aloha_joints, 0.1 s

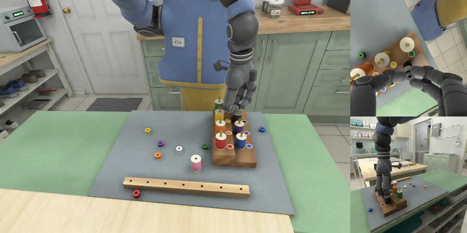R joints 127 -3 -105 111 -56 31 53, 493 261 99, -8 4 -100, -91 41 9, 7, tips 0 -17 157, 15 13 160, -15 13 160. Torso joints 482. Camera 1080 272 509, -73 -30 -61, -32 94 -9
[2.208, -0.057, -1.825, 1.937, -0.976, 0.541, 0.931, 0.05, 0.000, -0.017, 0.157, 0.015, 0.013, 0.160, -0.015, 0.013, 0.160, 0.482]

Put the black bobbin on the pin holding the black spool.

[2.204, -0.060, -1.828, 1.937, -0.973, 0.534, 0.932, 0.00, 0.000, -0.011, 0.155, 0.015, 0.006, 0.156, -0.015, 0.007, 0.157, 0.482]
